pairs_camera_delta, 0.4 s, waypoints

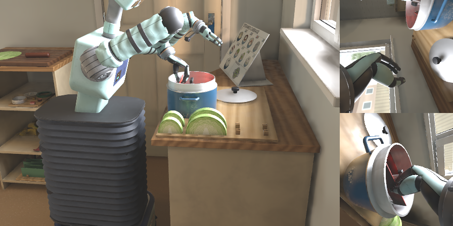R 45 -131 1541, -1 100 0, 99 1 -11, 0, tips 12 34 105, 17 45 105, 4 45 105. L 228 -324 1714, 78 61 13, -7 -12 99, 20, tips 13 -23 104, 17 -56 106, 3 -56 106. Base. Camera 589, -3 -93 -37

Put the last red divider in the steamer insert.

R: position x=+0 y=+7 z=+3 rotation rx=-0.2 ry=-0.7 rz=-0.5 grip=+1 thumb thumb_x=+0 thumb_y=+10 thumb_z=-3 index index_x=+0 index_y=-6 index_z=-2 middle middle_x=+0 middle_y=-4 middle_z=-2 | L: position x=-1 y=-1 z=+0 rotation rx=+0.1 ry=+0.0 rz=+0.0 grip=+1 thumb thumb_x=+0 thumb_y=+1 thumb_z=+0 | base forward=+0 left=-1 turn_left=+0.1
